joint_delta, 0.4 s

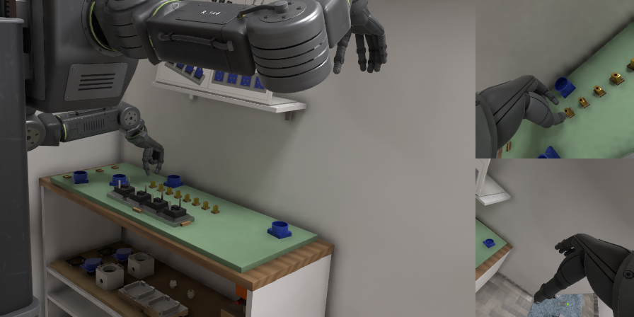R joints -61 81 87 125 85 -81 26, 400 -405 455, 0 0 -100, 100 0 0, 81, tips 13 -10 103, 18 89 104, 3 90 105, -11 90 102, -24 88 86. L joints 6 23 -5 93 19 -60 8, 517 299 66, -1 0 -100, -100 -2 1, 9, tips 13 -23 104, 13 -54 105, 6 -36 62, -8 -34 55, -17 -33 50. Torso joints 919. Base. Camera -501 -945 550, 72 64 -26, 68 -73 6

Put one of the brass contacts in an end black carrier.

R500500500499500500500500 L500498499490497512498501t500500500i500498500m500500501r500500501l500500501 B500500500
